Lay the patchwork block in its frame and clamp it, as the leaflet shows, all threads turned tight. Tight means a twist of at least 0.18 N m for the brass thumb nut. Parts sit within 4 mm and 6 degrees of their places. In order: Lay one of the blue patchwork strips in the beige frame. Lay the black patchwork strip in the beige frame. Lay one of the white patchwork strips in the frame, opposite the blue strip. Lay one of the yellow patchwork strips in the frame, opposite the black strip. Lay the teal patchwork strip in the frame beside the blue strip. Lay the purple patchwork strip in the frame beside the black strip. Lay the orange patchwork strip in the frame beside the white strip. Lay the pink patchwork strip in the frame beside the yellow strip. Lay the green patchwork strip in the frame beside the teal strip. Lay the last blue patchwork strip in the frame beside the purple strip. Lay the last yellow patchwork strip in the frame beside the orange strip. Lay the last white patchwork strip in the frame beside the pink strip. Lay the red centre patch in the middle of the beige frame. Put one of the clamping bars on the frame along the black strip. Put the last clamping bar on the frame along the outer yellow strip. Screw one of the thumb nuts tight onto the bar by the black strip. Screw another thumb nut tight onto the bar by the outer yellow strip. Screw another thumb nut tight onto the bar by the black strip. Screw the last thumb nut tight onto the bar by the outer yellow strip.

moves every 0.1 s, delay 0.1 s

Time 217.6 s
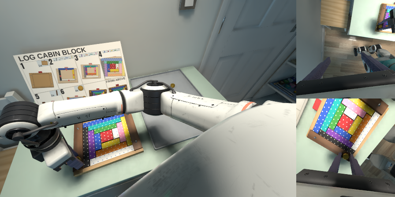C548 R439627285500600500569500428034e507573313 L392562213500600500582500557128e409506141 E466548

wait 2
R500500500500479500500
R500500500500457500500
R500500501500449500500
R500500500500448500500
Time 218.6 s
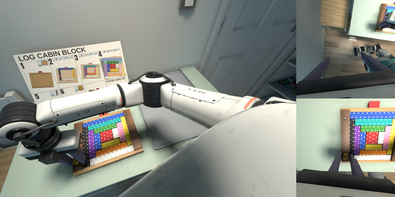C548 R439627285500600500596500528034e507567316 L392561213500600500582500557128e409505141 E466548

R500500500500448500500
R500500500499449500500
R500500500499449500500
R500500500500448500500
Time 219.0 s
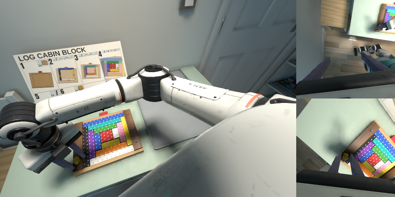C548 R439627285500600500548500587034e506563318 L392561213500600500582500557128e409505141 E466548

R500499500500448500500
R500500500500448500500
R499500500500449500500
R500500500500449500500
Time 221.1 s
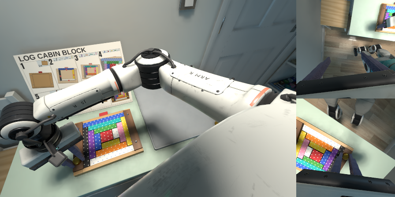C548 R439627285500600500425500434025e505553319 L392562213500600500582500557128e409506141 E466548

R500500500500504500500
R500500500500522500500
R500500500500542500500
R500500500500551500500
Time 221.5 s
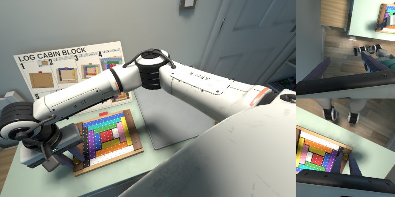C548 R439627285500600500412500452025e505553319 L392562213500600500582500557128e409506141 E466548

R500500500500553500500
R500500500500553500500
R500500500500553500500e500509498
R500500500500553500500
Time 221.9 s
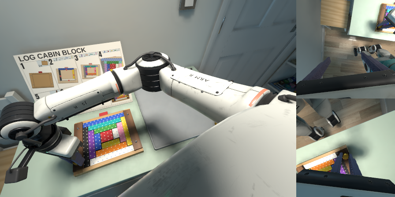C548 R439627285500600500404500529025e505555319 L392562213500600500582500557128e409506141 E466548

R500500500500553500500
R500500500500553500500
R500500500500553500500
R500500500500553500500
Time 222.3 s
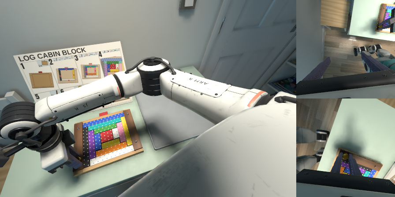C548 R439627285500600500454500589025e506558319 L392562213500600500582500557128e409506141 E466548

R500500500500553500500
R500500500500553500500
R500500500500553500500e501511497
R500500500500553500500
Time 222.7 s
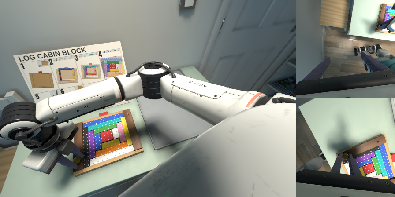C548 R439627285500600500532500595025e506561318 L392562213500600500582500557128e409506141 E466548

R500500500500553500500
R500500500500553500500
R500500500500549500500
R500500500500531500500
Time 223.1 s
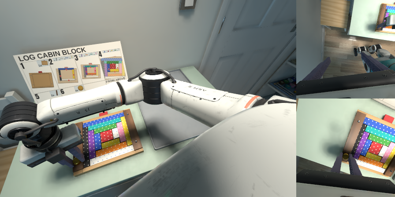C548 R439627285500600500590500544025e507565317 L392562213500600500582500557128e409505141 E466548

hold
hold
R500500500500501500500
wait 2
R500500500500514500500
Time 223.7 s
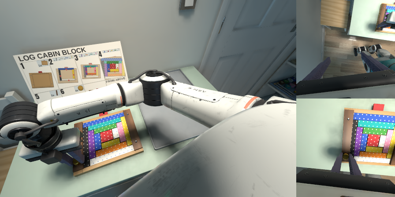C548 R439627285500600500596500527025e507567316 L392562213500600500582500557128e409505141 E466548

R500500500500526500500
R500500500500520500500
R500500500
hold
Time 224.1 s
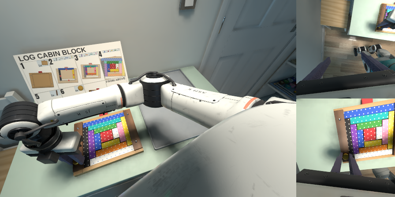C548 R439627285500600500600500503024e507568316 L392562213500600500582500557128e409505141 E466548

hold
R500500500500523500500
R500500500500546500500
R500500500500555500500e500514492
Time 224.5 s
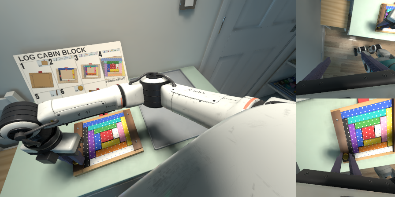C548 R439627285500600500599500489024e507569315 L392562213500600500582500557128e409505141 E466548

R500500500500553500510
R500500500500534500500
hold
hold
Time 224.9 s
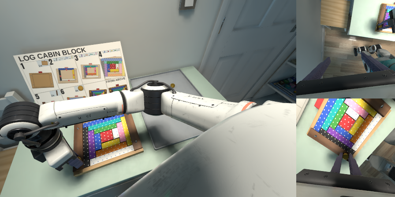C548 R439627285500600500570500429024e507574313 L392562213500600500582500557128e409506141 E466548

hold
hold
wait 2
R501492500
R502484502
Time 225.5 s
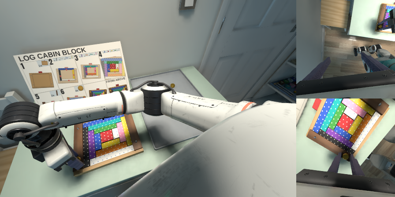C548 R439627285500600500569500428035e507574313 L392562213500600500582500557128e409506141 E466548

R509481510500496500500
R517483519500490500500
R525489528500486500500e526485527
R531494534500483500500e534482531
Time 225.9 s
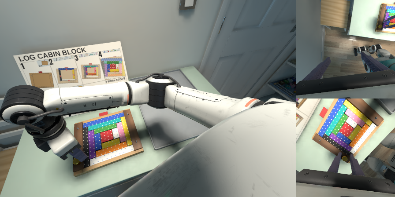C548 R444620291499600500576500435035e511571317 L392562213500600500582500557128e409506141 E466548

R534497536500481499500e539480530
R535500536500481499500e540484525
R534500536500481500500
R534500536500481500500
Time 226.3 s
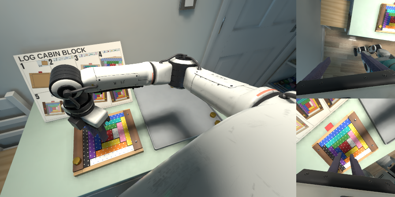C548 R459619307500600500591500459035e527563330 L392562213500600500582500557128e409506141 E466548

R534500536500482499500
R534500537500482499500
R534500537500481499500
R534500536500481500500
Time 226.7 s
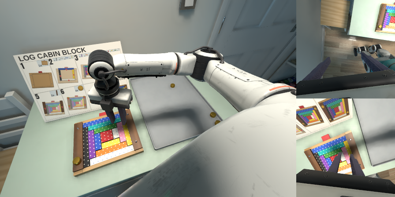C548 R474618323500600500599500486035e545560335 L392562213500600500582500557128e409506141 E466548

R534500536500481500500
R535500537500481499500
R534500537500481500500
R534500537501481500500
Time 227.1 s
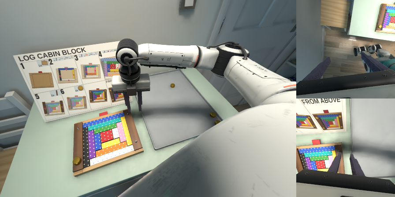C548 R489618339500600499599500514035e562557336 L392562213500600500582500557128e409506141 E466548

R534500536501481499500
R534500536500481500500
R534500536500481500500
R535500536500481499500
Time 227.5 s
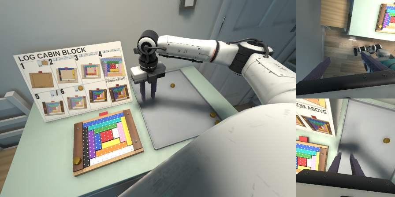C548 R504618355499600500591501542035e575554334 L392562213500600500582500557128e409506141 E466548

R534500537501481500500
R534500537501481500500
R534500536500481500500
R534500536500481500500
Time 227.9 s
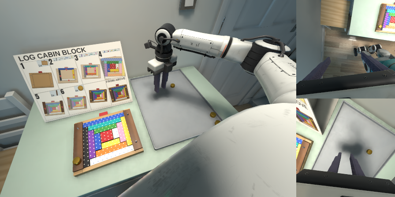C548 R519618371500600500576500566035e583552332 L392562213500600500582500557128e409506141 E466548

R534501537501481500500
R533503536501481499500
R529508531501483499500
R522512524501486500500
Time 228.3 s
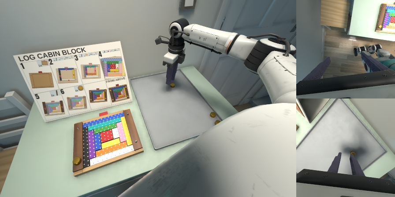C548 R533619386500600499555501584035e584551331 L392562213500600500582500557128e409506141 E466548

R513515514501491500500
R504516506
R501511501
R500505500
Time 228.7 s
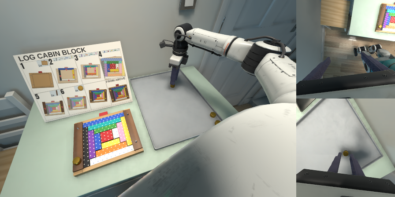C548 R538626392500600500545500589035e583553332 L392562213500600500582500557128e409506141 E466548

hold
hold
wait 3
R499503500
R499507501
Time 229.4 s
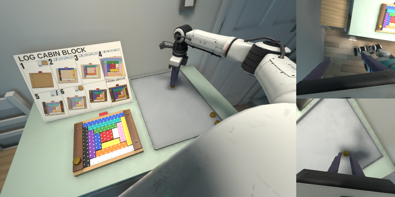C548 R538626392500600500545500589035e583553332 L392562213500600500582500557128e409506141 E466548

R499511501
R500513500
R500512500
R500508500
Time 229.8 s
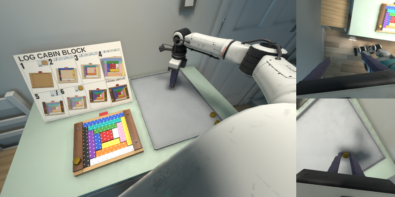C548 R538631392500600500545500589035e582555332 L392562213500600500582500557128e409506141 E466548

R500505500
R500502500
hold
R500500500500500500465
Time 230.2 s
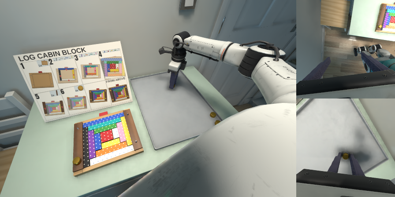C548 R538633392500600500545500589035e582556332 L392562213500600500582500557128e409506141 E466548

hold
hold
hold
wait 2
R500492500
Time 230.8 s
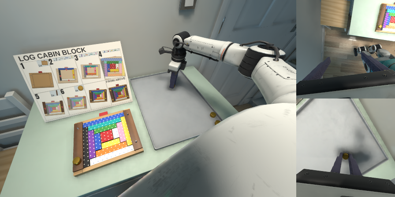C548 R538633392500600500545500589024e582556332 L392562213500600500582500557128e409506141 E466548

R499483499500499500500
R495476496500495500500
R491473492499490500500
R485476486499485500500e502488501
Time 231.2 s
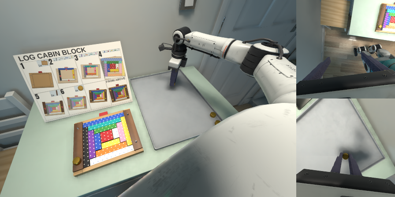C548 R537627391500600500542500591024e583554332 L392562213500600500582500557128e409506141 E466548

R479482481500483500500e501492501
R475489477500482500500e499497501
R472495475500482500500
R472498475499482500500
